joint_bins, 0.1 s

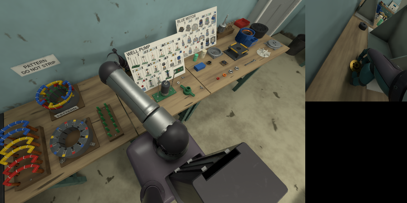R joints -14 81 -33 48 -7 56 113, 721 -111 2, 16 -3 -99, -16 -99 0, 24, tips 16 20 106, 16 74 108, 6 44 66, -10 41 59, -21 40 54. Torso joints 670. Base. Head -31 60. Camera 1 120 778, 43 -25 -87, -51 -86 0

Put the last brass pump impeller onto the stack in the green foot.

126 115 131 140 122 121 118 23 128 128 128 128 128 128 128 128 128 128 128 128 128 128 128 129 128 128 128 128 128
